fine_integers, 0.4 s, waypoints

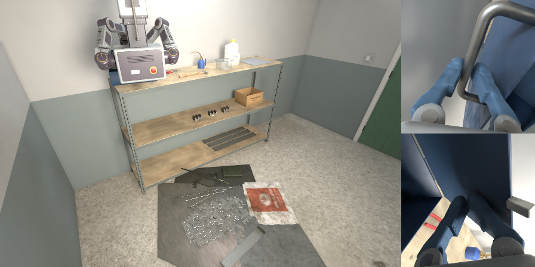R 540 -99 1435, 96 -2 -27, 27 0 96, 0. L 572 56 1480, 71 -1 -71, -71 1 -71, 9. Base. Camera -1413 102 1770, 79 -29 -53, -35 -94 -1
53996,-9875,143472,14104,13942,10556,0,57234,5644,148017,-17523,17722,-7337,857,0,0,0

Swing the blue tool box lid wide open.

54097,-9911,143667,14070,13850,10644,36,57136,5610,147944,-17520,17724,-7339,2556,-4,-10,1
